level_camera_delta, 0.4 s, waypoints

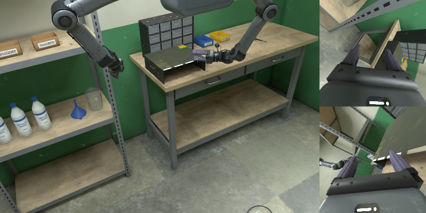R 179 710 1568, -96 -2 27, 17 74 65, 94. L -299 700 1392, -4 68 73, 41 -66 63, 70. Base. Camera 1781, -4 57 82, 100 7 0

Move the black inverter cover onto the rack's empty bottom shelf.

R530513501481517511489 L598521515523489490500 B500500500
